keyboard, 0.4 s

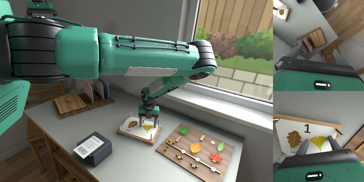R 74 575 712, -1 100 0, 100 1 -7, 71. L -470 73 854, 0 100 0, -100 0 -1, 110. Base. Camera 614, 1 45 90, 100 -1 0

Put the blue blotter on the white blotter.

R> a30 r36 w31 i3 q8 j13 x13 L> s1
